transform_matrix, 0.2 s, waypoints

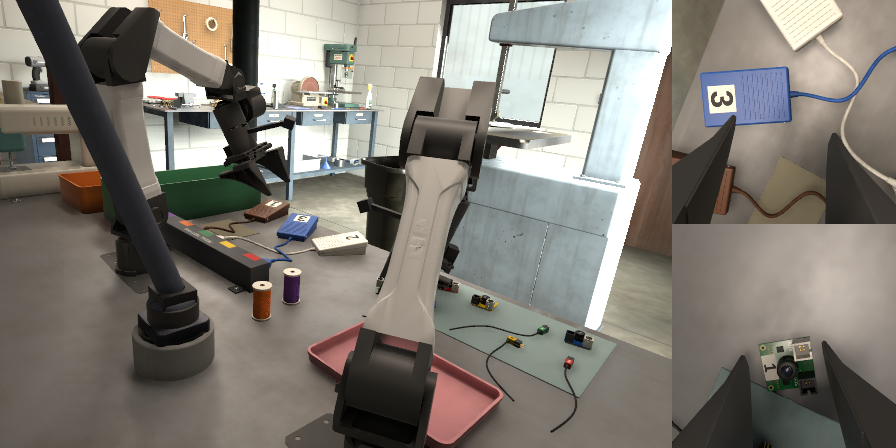R 381 -25 17, -21 22 -95, 76 65 -2, 55. L 366 291 131, 34 -28 -90, -92 -31 -25, 69. Camera -216 -507 367, 66 68 -31, 73 -67 8
right matrix: -0.616 0.759 -0.212 0.381 0.726 0.651 0.221 -0.025 0.306 -0.017 -0.952 0.017; gripper: 0.055
left matrix: 0.213 -0.916 0.342 0.366 -0.908 -0.314 -0.277 0.291 0.360 -0.251 -0.898 0.131; gripper: 0.069

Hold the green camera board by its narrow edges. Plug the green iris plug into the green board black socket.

right matrix: -0.639 0.747 -0.185 0.385 0.713 0.665 0.220 -0.027 0.288 0.009 -0.958 0.038
left matrix: -0.019 -0.937 0.349 0.373 -0.959 -0.081 -0.270 0.269 0.282 -0.340 -0.897 0.128
